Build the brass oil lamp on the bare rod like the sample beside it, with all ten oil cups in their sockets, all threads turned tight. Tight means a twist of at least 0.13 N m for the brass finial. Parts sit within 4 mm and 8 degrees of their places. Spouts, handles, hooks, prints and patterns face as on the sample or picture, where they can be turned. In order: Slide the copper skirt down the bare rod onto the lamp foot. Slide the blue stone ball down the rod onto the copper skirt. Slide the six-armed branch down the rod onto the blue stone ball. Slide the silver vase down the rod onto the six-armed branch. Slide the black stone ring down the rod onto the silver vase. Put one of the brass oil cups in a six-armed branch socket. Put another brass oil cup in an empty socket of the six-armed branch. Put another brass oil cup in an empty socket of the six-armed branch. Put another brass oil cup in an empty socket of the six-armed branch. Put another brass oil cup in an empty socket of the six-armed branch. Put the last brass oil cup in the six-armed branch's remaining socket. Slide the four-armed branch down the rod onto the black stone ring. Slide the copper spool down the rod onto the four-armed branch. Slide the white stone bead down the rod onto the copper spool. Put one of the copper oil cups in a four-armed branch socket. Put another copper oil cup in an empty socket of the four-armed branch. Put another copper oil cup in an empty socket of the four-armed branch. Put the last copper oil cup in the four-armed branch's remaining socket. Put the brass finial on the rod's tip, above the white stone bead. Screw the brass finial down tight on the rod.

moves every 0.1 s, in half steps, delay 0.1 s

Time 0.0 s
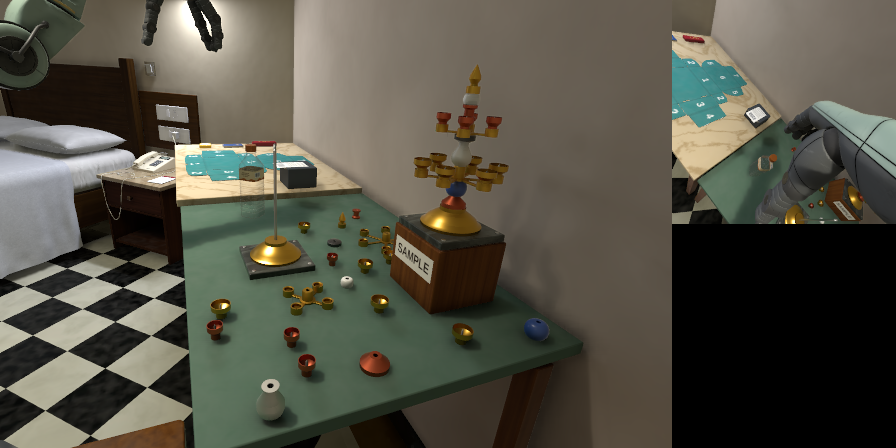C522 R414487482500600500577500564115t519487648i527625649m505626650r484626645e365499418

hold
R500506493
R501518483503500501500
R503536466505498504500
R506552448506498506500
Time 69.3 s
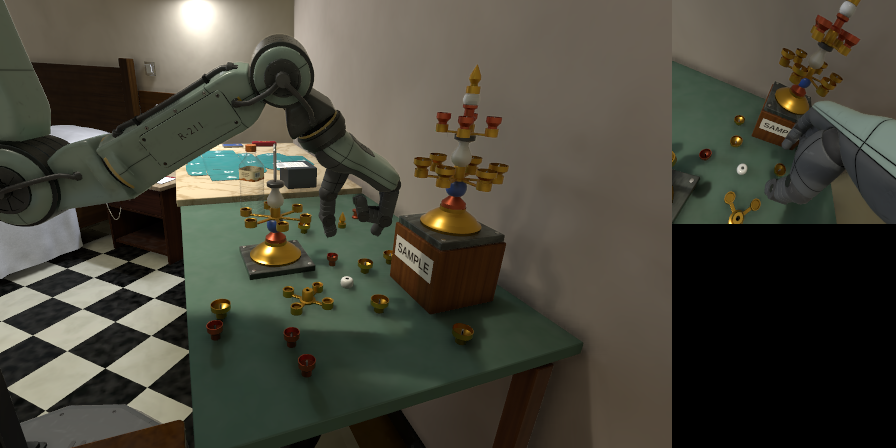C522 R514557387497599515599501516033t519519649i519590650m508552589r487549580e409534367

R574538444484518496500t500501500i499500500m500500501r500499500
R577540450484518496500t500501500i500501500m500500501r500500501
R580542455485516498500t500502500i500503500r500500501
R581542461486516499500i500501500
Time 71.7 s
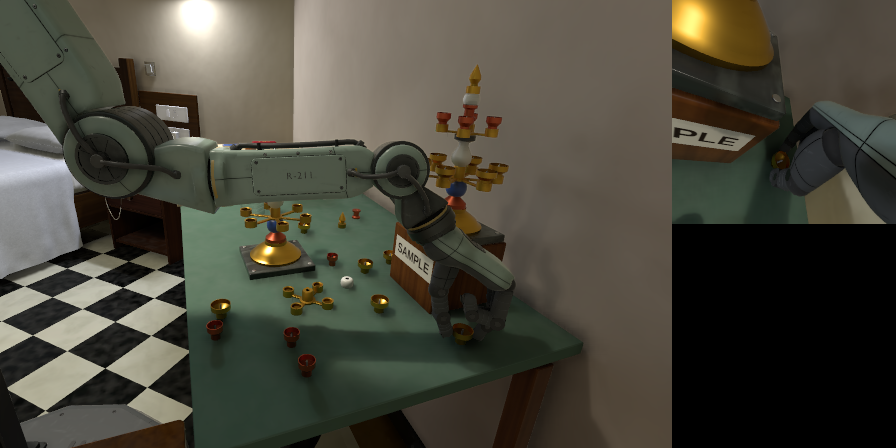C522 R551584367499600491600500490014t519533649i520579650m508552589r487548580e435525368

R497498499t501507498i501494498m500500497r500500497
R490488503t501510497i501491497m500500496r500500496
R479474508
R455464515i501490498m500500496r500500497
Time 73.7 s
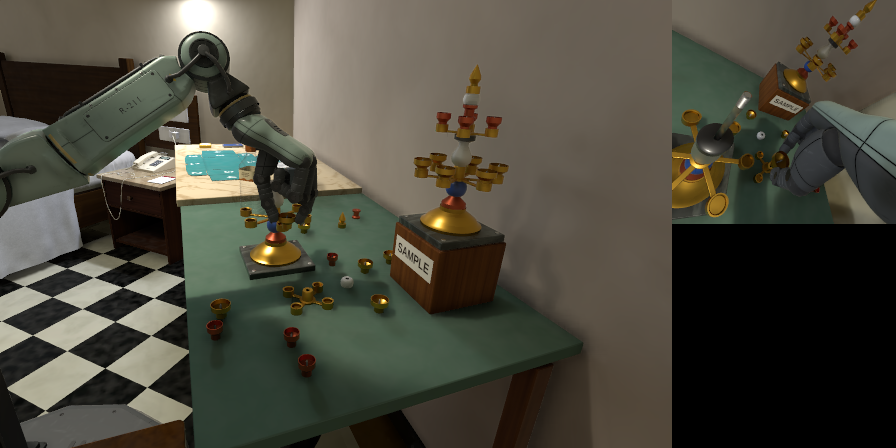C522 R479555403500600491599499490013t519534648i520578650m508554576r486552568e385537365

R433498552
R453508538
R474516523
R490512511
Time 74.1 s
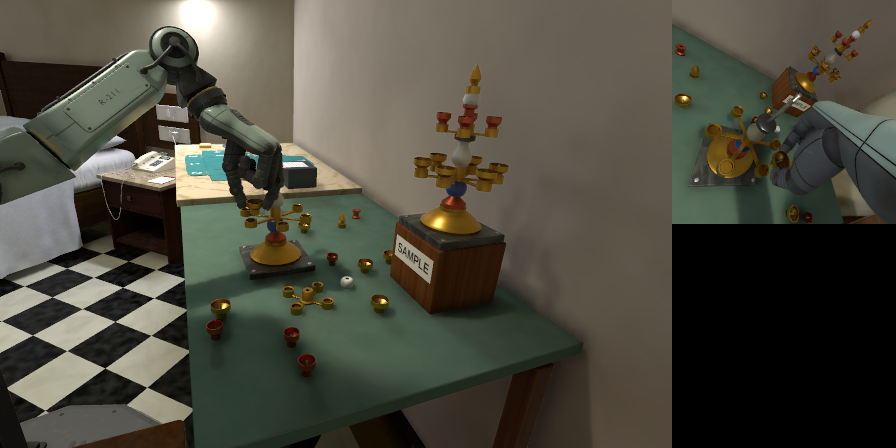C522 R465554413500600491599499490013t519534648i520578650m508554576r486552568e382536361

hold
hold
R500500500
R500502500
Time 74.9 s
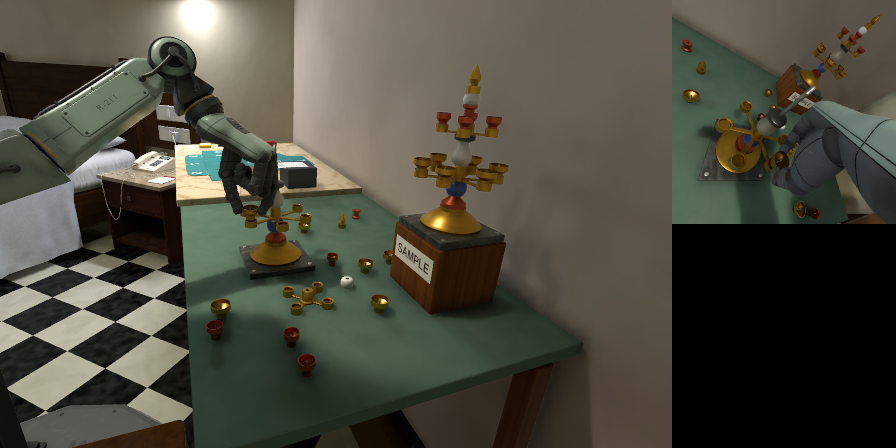C522 R463558414500600491600499490013t519534648i520578650m508554576r486552568e381536359

hold
R500502500
hold
hold
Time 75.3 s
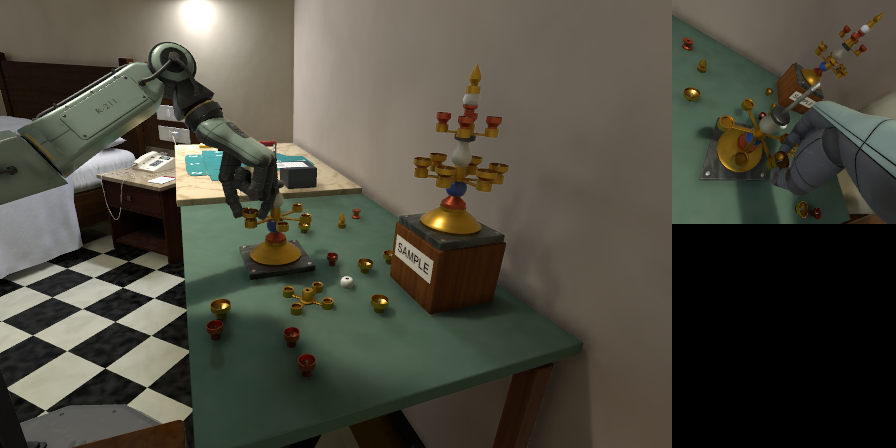C522 R463559415500600491600499490013t519534648i520578650m508554576r486552568e381536359

Rt501505499i501495499
Rt500499500i500499500
Ri500501500
hold
Rt500499500i500501500
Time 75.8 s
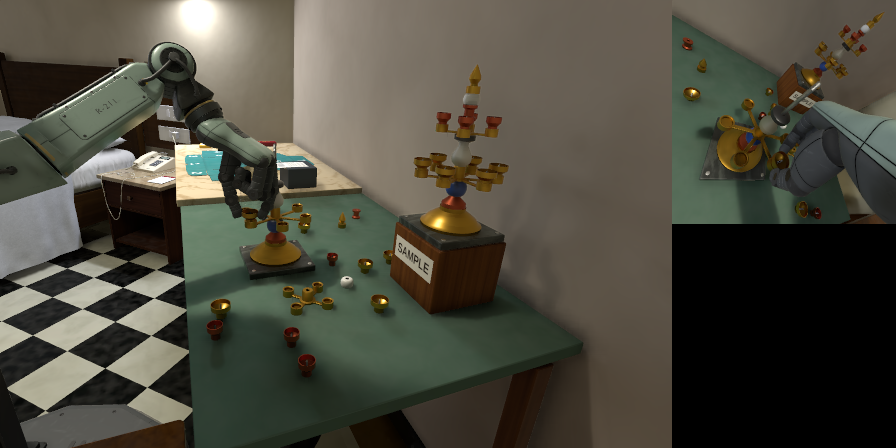C522 R463559414500600491600499490015t519532649i520579650m508554576r486552568e381536359

Ri500501500
Rt500495500i499505500m500500501r500500501
Rt500495500i499506500m500499506r500498505
Rm500500507r500499506
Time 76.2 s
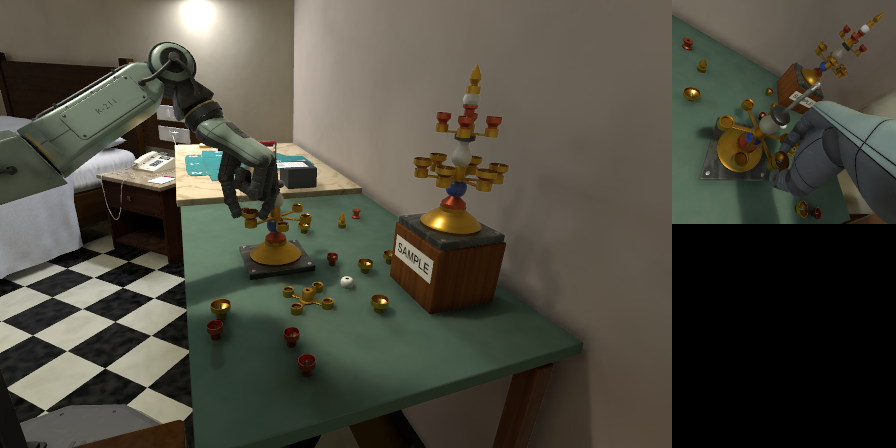C522 R463559414500600491600499490018t519530649i520581650m508554576r486552568e381536359

Rm500500507r500499506
Rt501500500m500500503r501499506
Rm500500503r501498505
Rm500500503
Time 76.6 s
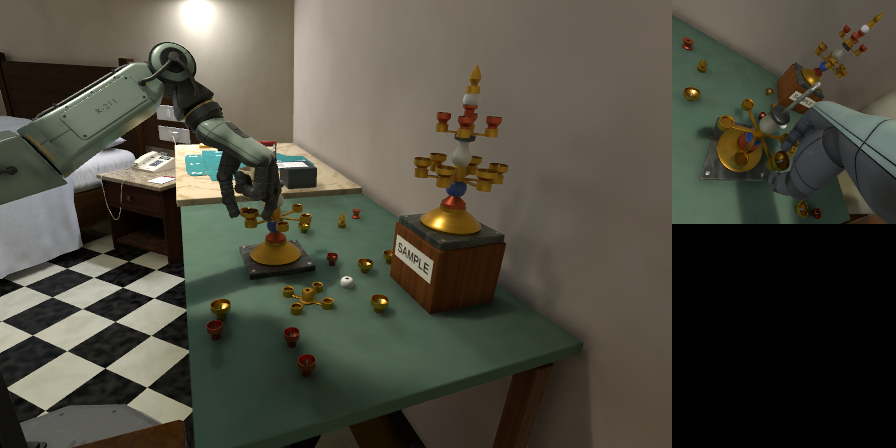C522 R463559414500600491600499490024t519527649i519586650m508554584r486550576e381536359

Rr500499502
Rm500500502
Rm500500502
hold
R501494497501498502500t500497500i500502499m500500502
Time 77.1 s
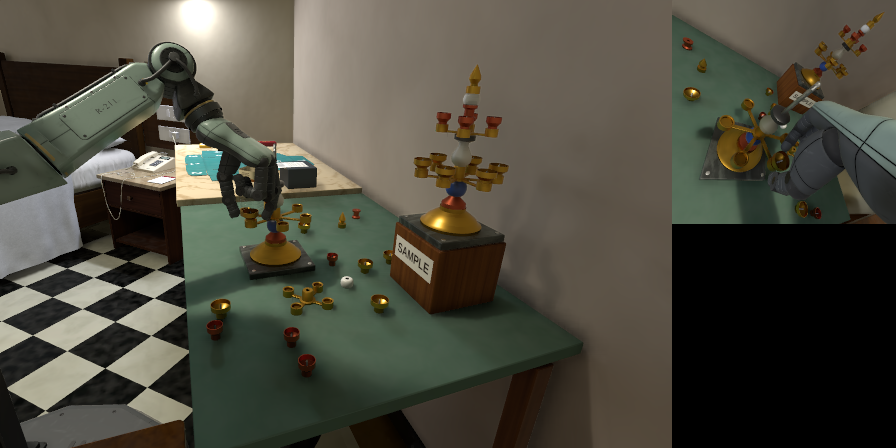C522 R463559414500600491600499490023t520527649i519586650m508553588r487548580e381536359

R502482496504494502500t500495500i500504499m500499502
R507472489509488507500
R513470478513480511500i500502500
R520476472516476511500
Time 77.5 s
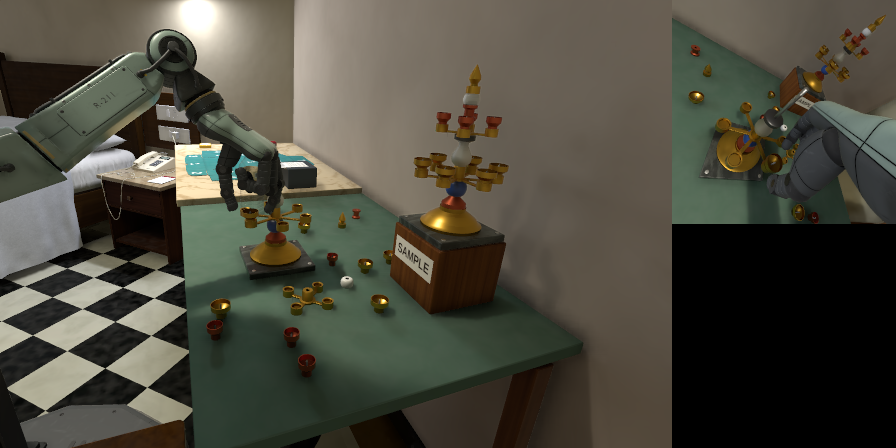C522 R464555413496600495600503497029t519523649i520590649m508552590r487548580e381536360

R524488467514476508500
R526496466513476506500
R527506463514478503500
R532516460514480501500
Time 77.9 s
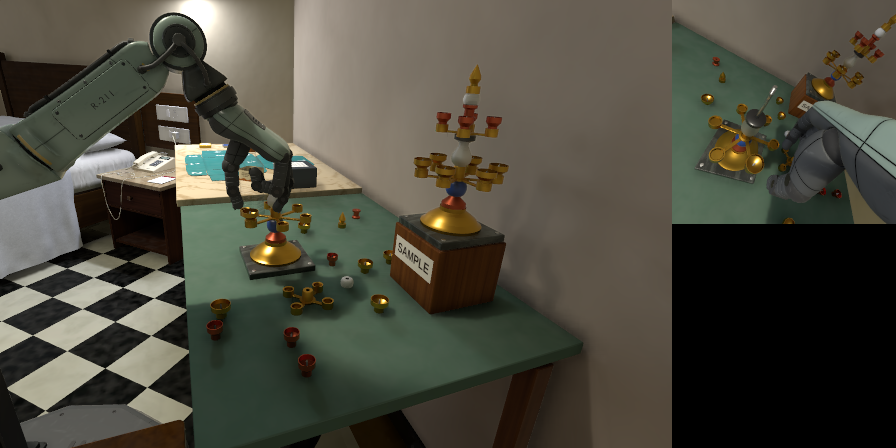C522 R470553405489599506598509519030t519522649i520590650m508552590r487548580e379536363

R528520458512480500500
R519520454512478500500
R510520450514478501500
R499524447515478502500
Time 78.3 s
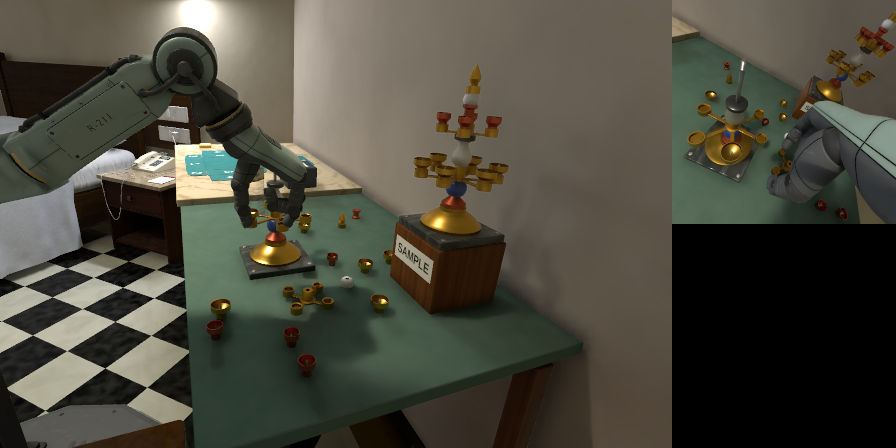C522 R475557395487598515593507536030t519522649i520590650m508552590r487548580e378536366

R484526446515478502500
R474530445515476505500
R465542444515474505500
R457552444515474505500
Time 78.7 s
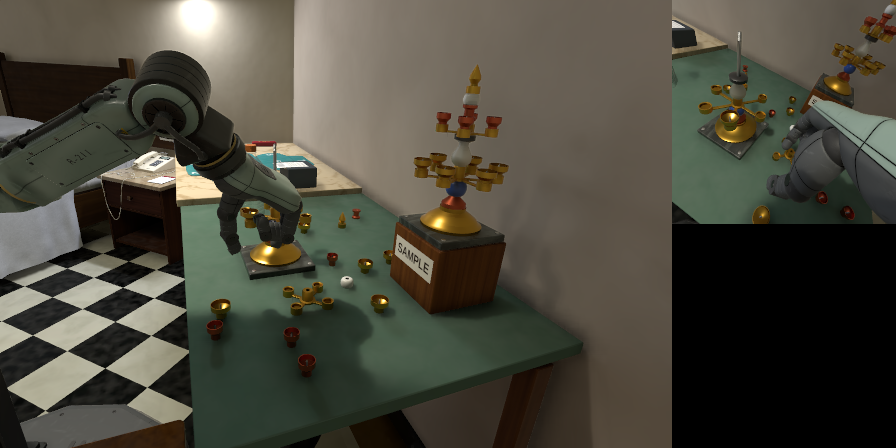C522 R470565383480595524584504553030t519522649i520590650m508552590r487548580e378536369

R453558449515474505500
R457558456513476506500
R471548471510480506500
R485532486505486504500
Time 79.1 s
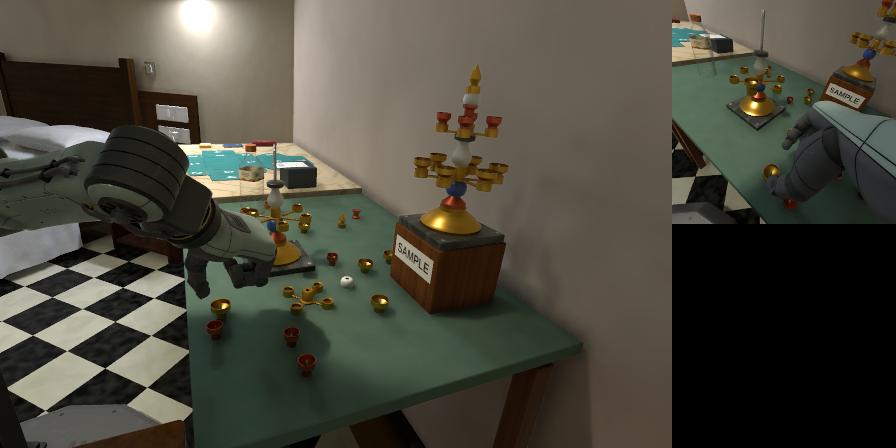C522 R461575375473592530575500566030t519522649i520590650m508552590r487548580e379536370

R494516494
R499504498499498503500
R500500500
hold
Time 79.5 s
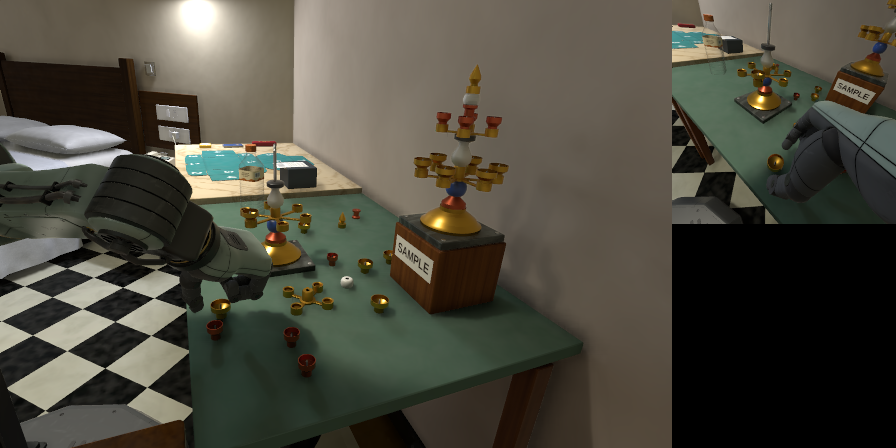C522 R460578373470591531572500570030t519522649i520590650m508552590r487548580e382537369

R501502502t500502500
R501512509t500505500i500496500
R499524514t500505500
R498528513t500504500i500496500
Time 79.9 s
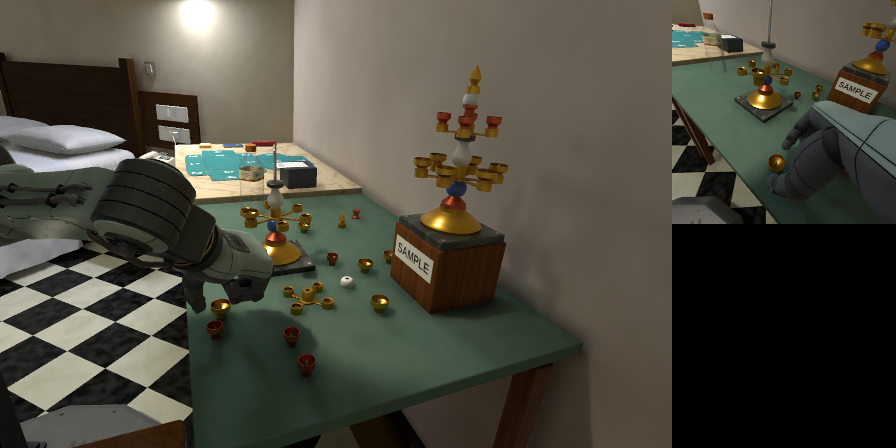C522 R460581375470590530572500570024t520526649i520587650m508552590r487548580e381536370

R498526508t500504500i500496500
R500516504
Rt500503500i500497500
Rt500504500i500497500
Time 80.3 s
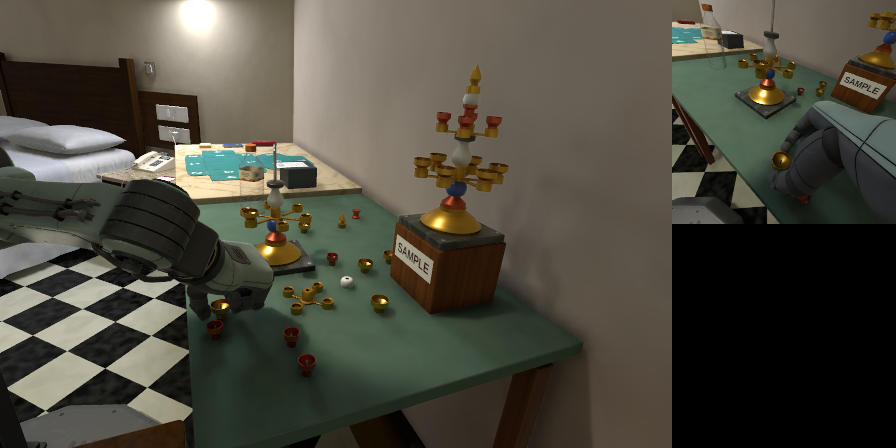C522 R460585376470590530572500570019t520530649i520583650m508552590r487548580e380536370

Ri501497500
Rt500504500i501496500
Rt499504500
Rt499500500i499501500
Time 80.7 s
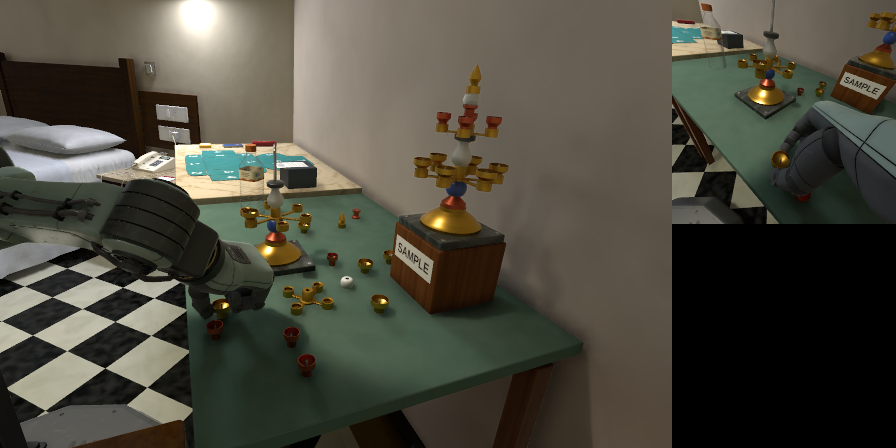C522 R460585376470591530572500570014t520534649i521581650m508552590r487548580e380536370

Rt500503499i500497499m500500499r500500499
R500498500t501507498i501493498m500500496r500500496
R502488503t501509498i501491498
R506472510500504500500m500500496r500500496
R517456525499508498500i501492498m500500496r500500497
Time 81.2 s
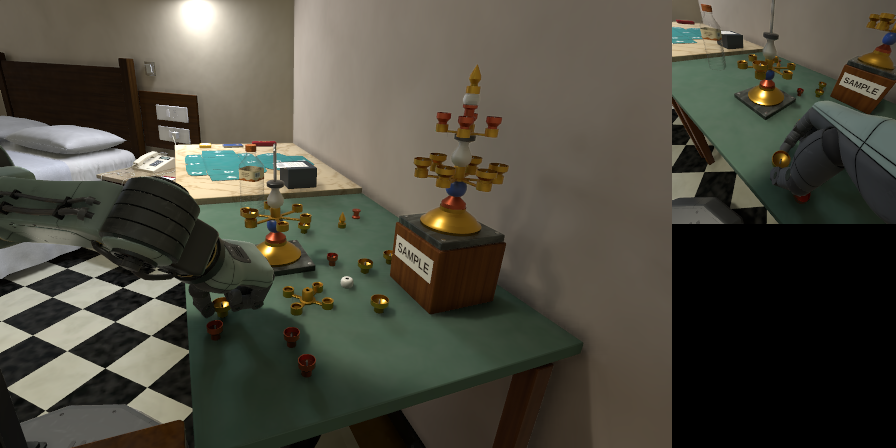C522 R460583377470591530572500569012t520535648i520580649m508552586r487548576e380536370

R525446539500510500500t501509498i501492498m500500496r500500497
R532440551502512499500m500500496r500501497
R536438557502514499500m500500496r500501497
R538438559502514499500
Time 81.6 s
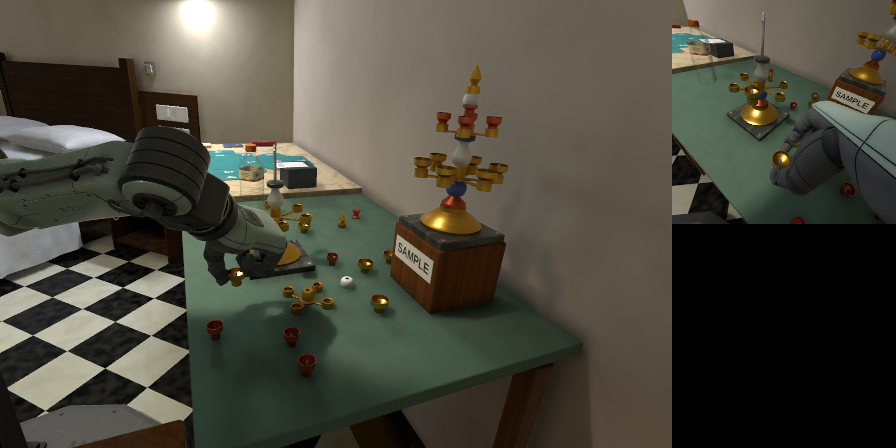C522 R465572385473591532577500564012t520535648i520579649m509552582r487549572e380536369

R537438562502514499500m500500496r500501497
R537444566502514499500
R536452569502514499500
R532466562502512499500m500502499r500502498
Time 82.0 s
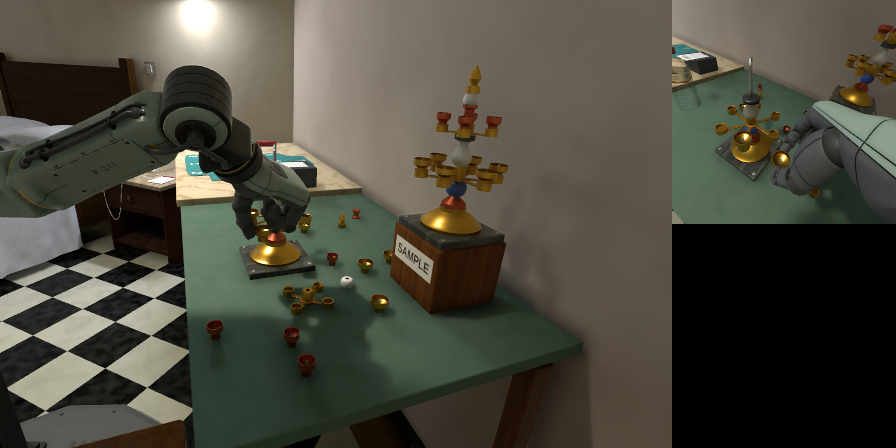C522 R473559399476591534583500556012t520535648i520579649m509553577r487550569e383537367

R523480551502510499500
R516498535502506499500
R509512518502504499500
hold
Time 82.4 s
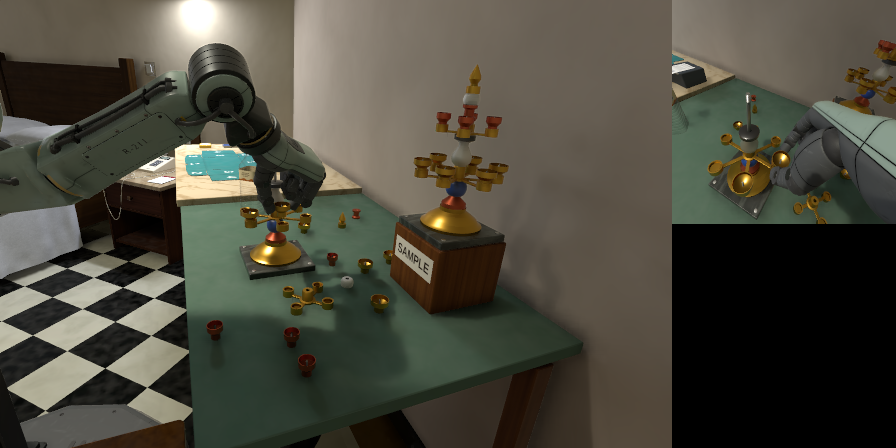C522 R479555411479591536587500550013t520535648i520579649m509554576r487552567e387537366

R500504500
hold
hold
R497506499498500501500
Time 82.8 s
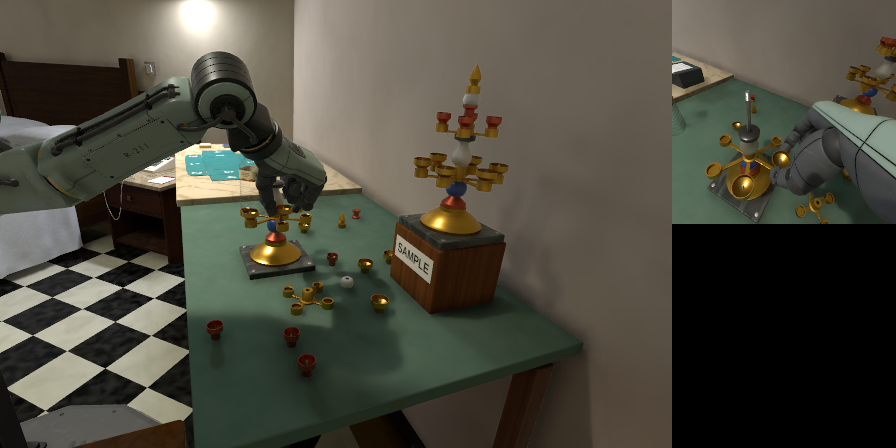C522 R479556411480591537587500549013t520535648i520579649m509554576r487552567e387537366

R496514498497500502500
R497516499497500502500
R500514500
R500508500
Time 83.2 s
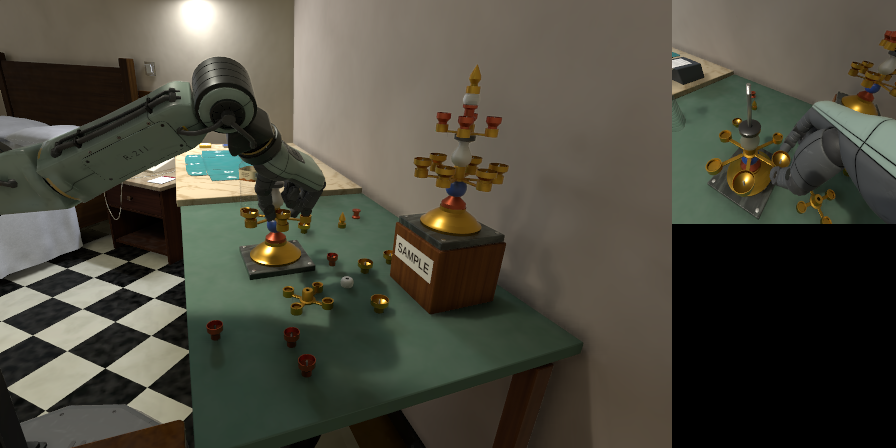C522 R479559411479591535587502549013t520535648i520579649m509554576r487552567e386537366

hold
hold
Rt500507498i501494499
Rt500502500i500498500
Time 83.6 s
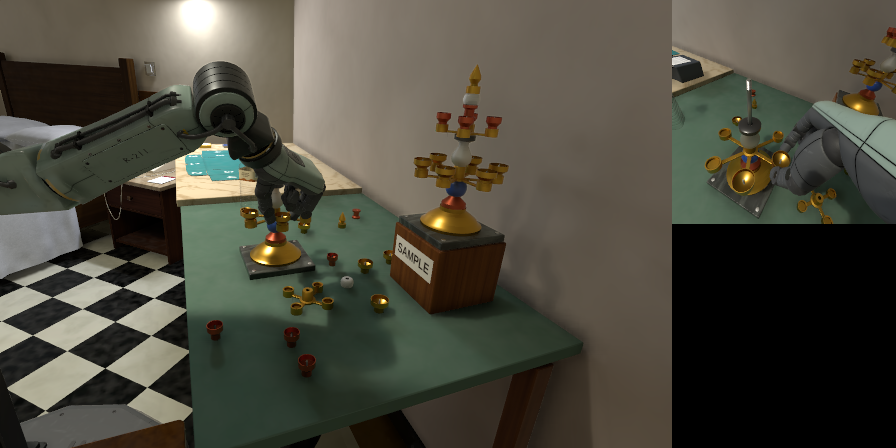C522 R479559411479591535587502549013t520535648i520579649m509554576r487552567e386537366

Rt500499500i500501500
hold
Rt500499500
Rt500499500i500501500
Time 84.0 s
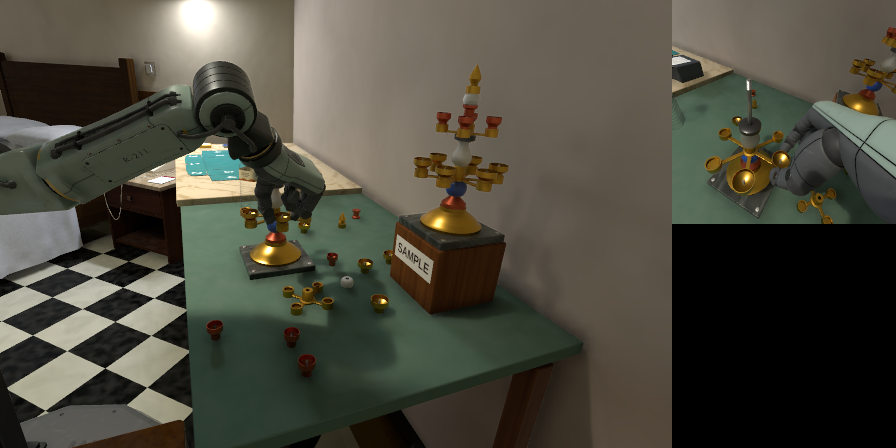C522 R479559411479591535587502549015t520533649i520581650m509554576r487552567e386537366

Rt500497500i499503500
Rt500497500
Rt500496500i500502500m500499503r500499503
Rt500497500i500501500m500499507r500497507
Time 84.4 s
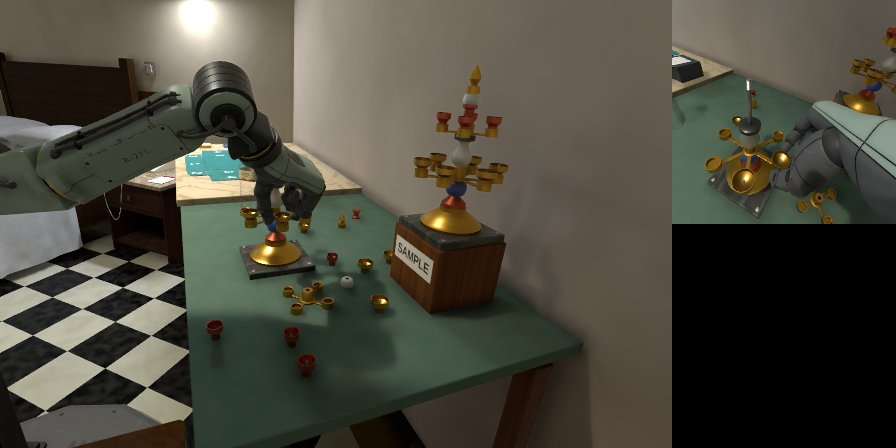C522 R479559411479591535587502549020t519530649i520584650m509554576r487552567e386537366

Rt500497500m499500507r500497508
Rm499500507r500498508
Ri500501500m500499506
Rr500500504
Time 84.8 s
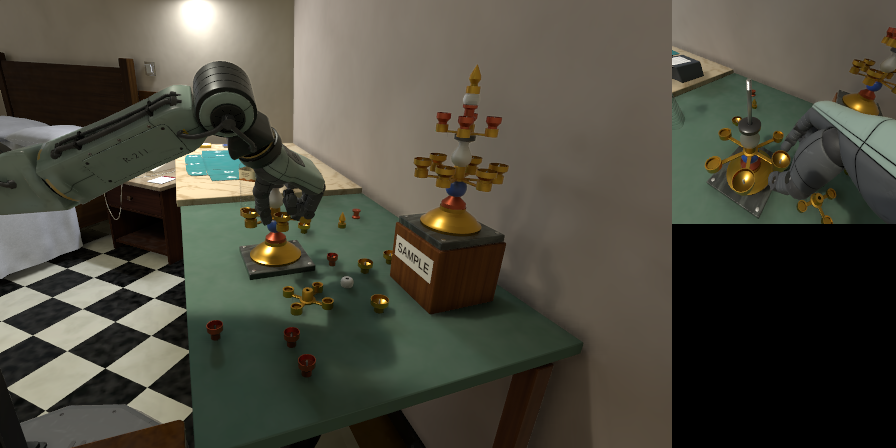C522 R479559411479591535587502549023t519527649i520585650m508553585r487549577e386537366

Rm500500503r500500502
Rt500497500i499502500
R505494492t500495500i499504500m500500502
R511490484497500499500m500500501
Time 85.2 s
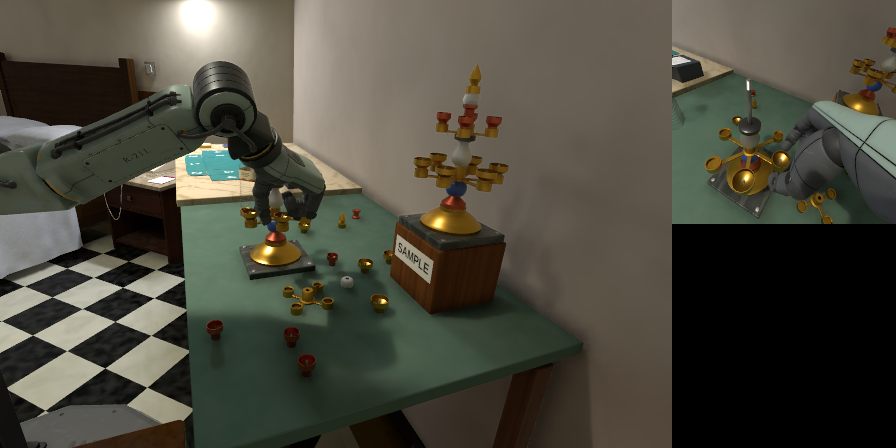C522 R479559410479591535587502549026t519524649i519588650m508553589r487549579e386537366

R525496471495502499500i500502500
R538508459493502497500
R553520448492502495500
R566526442489504493500
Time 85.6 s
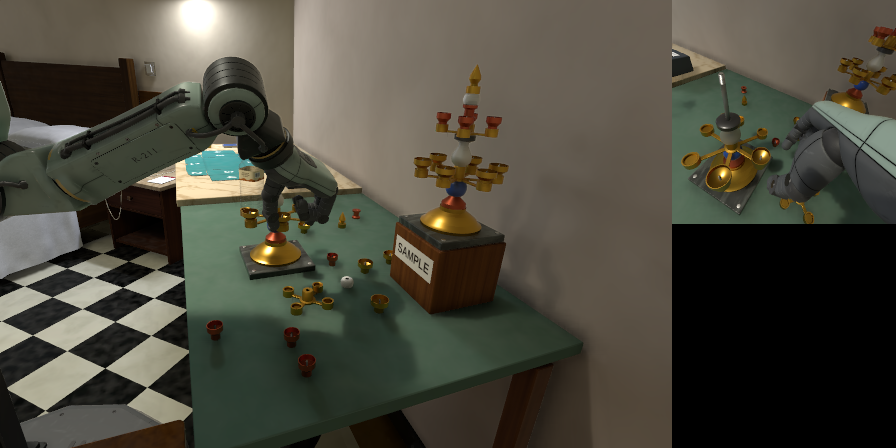C522 R487560402481593531588502548030t519522649i519590650m508552590r487549579e393537366

R577532445489504493500
R581534452489504493500
R584536457486506492500
R584536462486506492500
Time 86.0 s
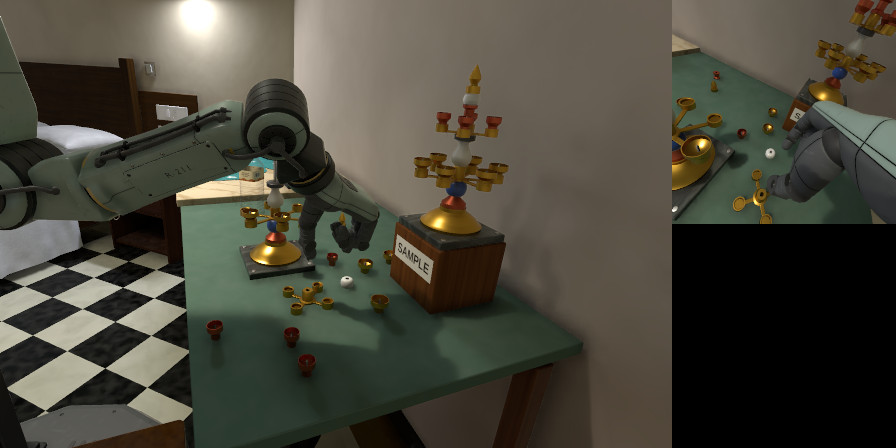C522 R505568390487596524590501545030t519522649i519590650m508552590r487549579e405535365

R580536462488506491500
R570536465490506492500
R545534478492504495500
R520528490493502497500
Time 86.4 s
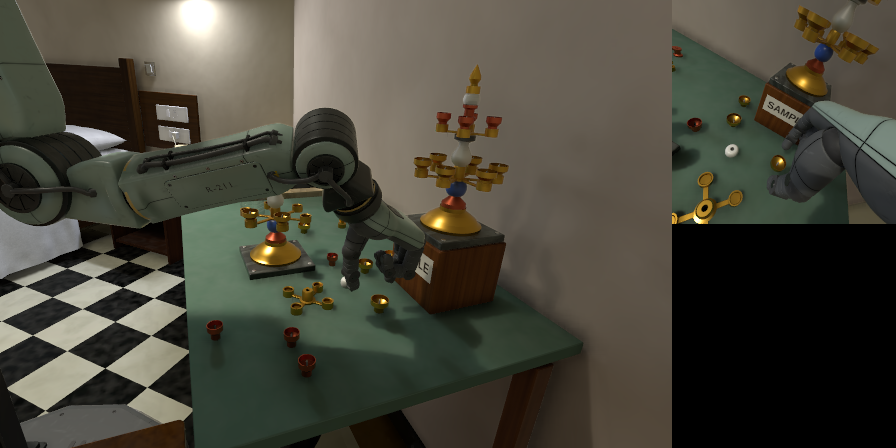C522 R520575383491598518591501542030t519522649i519590650m508552590r487549579e414533364

R506516499
hold
hold
R504512507t500502500i500499500
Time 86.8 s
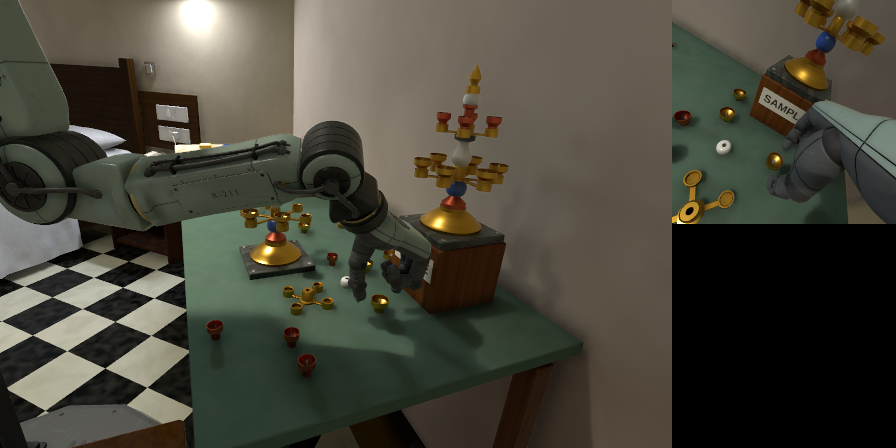C522 R521578383492598516591501541030t519522649i519590650m508552590r487549579e415533364

R509524511t500506500i500496500
R506528510
R501524506501500497500t500505500i500496500
R499514503t500504500i500496500
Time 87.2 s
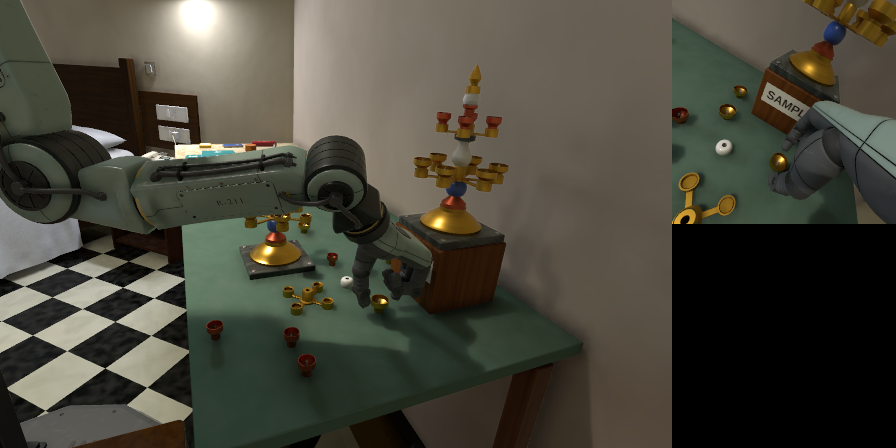C522 R523584385493598516591500541022t519528649i520586650m508552589r487549579e415533365

Rt500504500i500496500
Rt500504500i500496500
R502500499t500504500i500496500
Rt500504500i500496500
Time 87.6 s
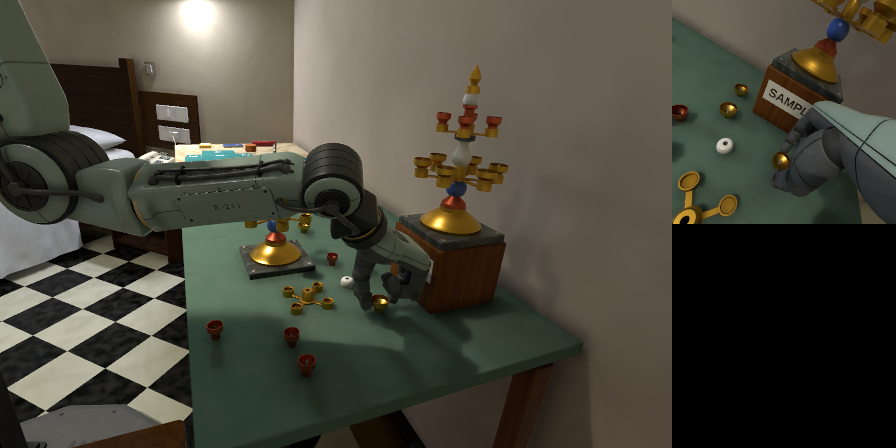C522 R522584385493598516591500541015t519533649i520581650m508552589r487549579e415533365

Rt500504500i500496500
Rt500501500i500499500
Rt501504499i501496499m500500499r500500499
R498498501t501508498i501492498m500499496r500500496
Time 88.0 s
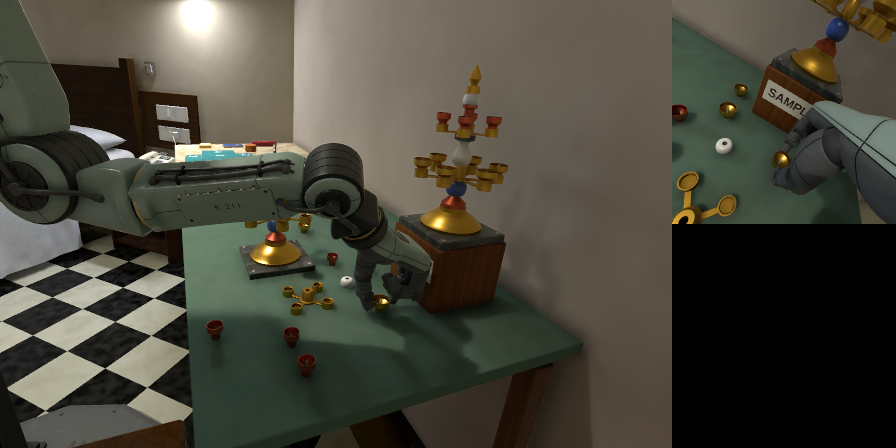C522 R523584385493598516591500541013t519534649i520580650m508552589r487549579e415533365

R492486507t501509497i501491497
R487470517t501510498i501490498m500500496r500500496
R472456535t501510498m500500496r500500497
R457446553m500500496r500500497
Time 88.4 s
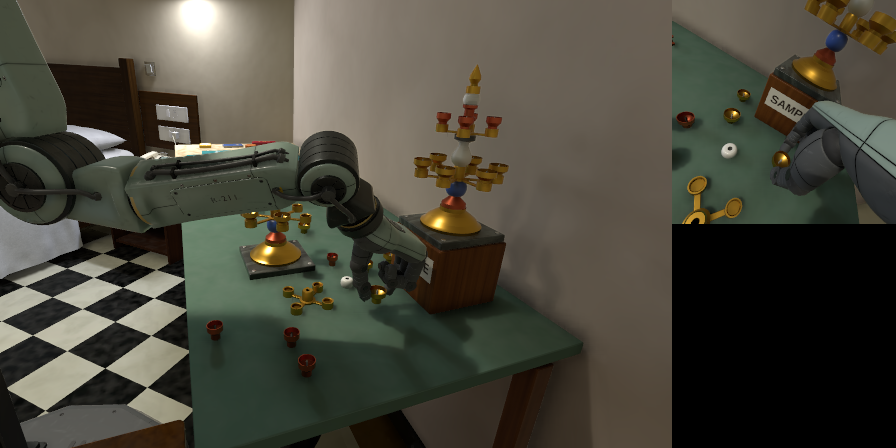C522 R520580387493598516591499541011t520535648i520579650m508552585r487549575e414533365

R446444565m500500496r500501497
R443442569
R441444570m500500496r500501497
R441446570
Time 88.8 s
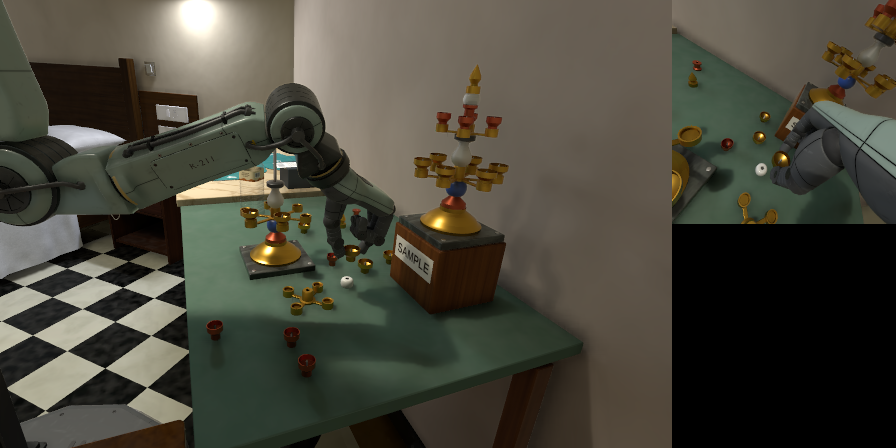C522 R508567401494599516591499541011t520535649i520579650m508552580r487550571e405535368

R441448573m500501497r500501497
R440450571
R445460563
R453474554
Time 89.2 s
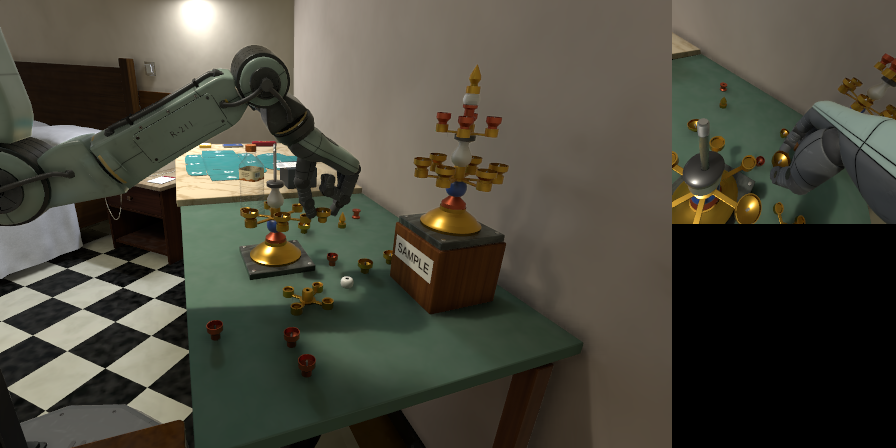C522 R495556417494599515591499541012t520535649i520579650m508553577r487551568e398536369

R468494536
R482510517
R494512506
hold
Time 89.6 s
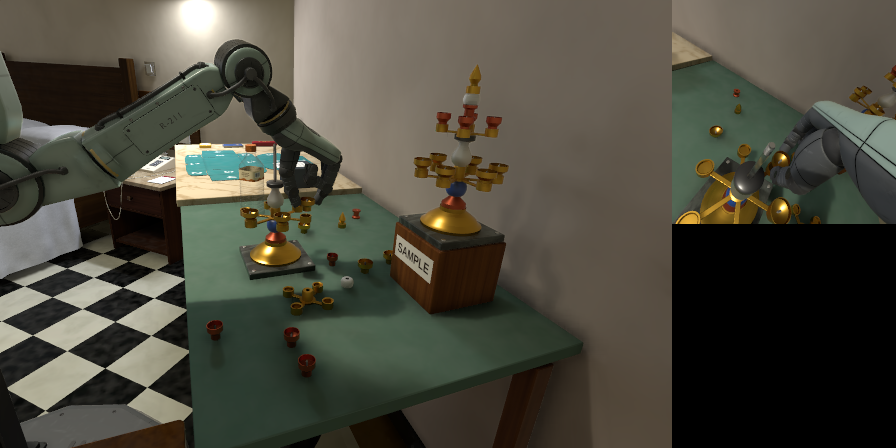C522 R489555423493599516591500541012t520535649i520579650m508553576r487551568e394536369

hold
hold
R498506501
R496512500
R497512499
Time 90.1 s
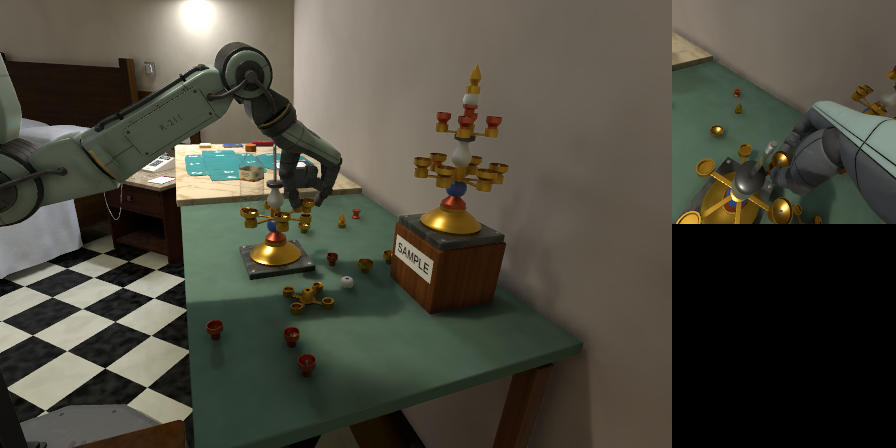C522 R488557423493598516591500541012t520535649i520579650m508553576r487551568e394537369

R499510498
R499510503
R500506504
R500502504499500498500
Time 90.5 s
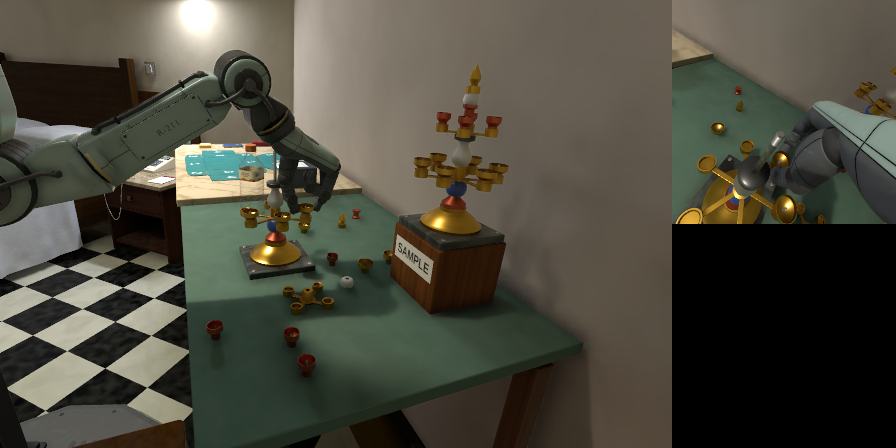C522 R488559424493598516591500541012t520535649i520579650m508553576r487551568e393537369

hold
R500500500
hold
Rt501507498i501493498m500501499r500501500
